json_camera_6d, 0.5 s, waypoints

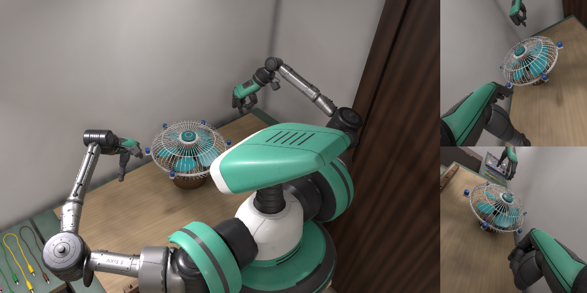R 85 -130 1543, -4 75 66, -99 8 -15, 0, tips 21 44 80, 17 48 125, 6 43 74, -10 40 66, -22 39 60. L -289 63 1303, -3 75 66, -35 61 -71, 96, tips 15 12 123, 21 -104 125, 4 -105 125, -12 -105 122, -27 -98 105. Base. Camera 1159, 4 -74 -67
{"right": {"position": [0.085, -0.130, 1.543], "rotation": [0.164, 0.658, -0.735, -0.985, 0.078, -0.151], "gripper": 0.000, "thumb": [0.021, 0.044, 0.080], "index": [0.017, 0.048, 0.125], "middle": [0.006, 0.043, 0.074], "ring": [-0.010, 0.040, 0.066], "little": [-0.022, 0.039, 0.060]}, "left": {"position": [-0.289, 0.063, 1.303], "rotation": [0.936, 0.256, -0.241, -0.350, 0.613, -0.708], "gripper": 0.096, "thumb": [0.015, 0.012, 0.123], "index": [0.021, -0.104, 0.125], "middle": [0.004, -0.105, 0.125], "ring": [-0.012, -0.105, 0.122], "little": [-0.027, -0.098, 0.105]}, "base": [0.000, 0.000, 0.000]}

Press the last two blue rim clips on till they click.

{"right": {"position": [0.085, -0.130, 1.543], "rotation": [0.164, 0.658, -0.735, -0.986, 0.078, -0.151], "gripper": 0.068, "thumb": [0.015, -0.004, 0.125], "index": [0.020, 0.104, 0.125], "middle": [0.003, 0.092, 0.125], "ring": [-0.013, 0.080, 0.121], "little": [-0.025, 0.060, 0.106]}, "left": {"position": [-0.289, 0.063, 1.303], "rotation": [0.934, 0.261, -0.243, -0.355, 0.614, -0.705], "gripper": 0.096, "thumb": [0.015, 0.013, 0.123], "index": [0.021, -0.106, 0.124], "middle": [0.004, -0.106, 0.125], "ring": [-0.012, -0.107, 0.121], "little": [-0.028, -0.104, 0.102]}, "base": [0.000, 0.000, 0.000]}
